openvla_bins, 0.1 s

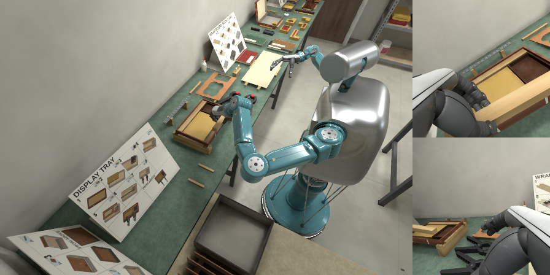R 448 -393 1384, -47 88 -3, -87 -46 17, 96, tips 15 -12 123, 21 106 124, 4 106 125. L 72 -86 1170, 8 50 86, 90 33 -28, 20, tips 15 -28 124, 23 -63 126, 7 -64 125. Base. Camera 1011, 1 -65 -76

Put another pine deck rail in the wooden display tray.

128 128 128 128 128 128 255 128 128 128 128 128 128 128 128 128 116 132 132 123 128 132 14 128 128 128 128 128 128 128 128 128 128 128 128
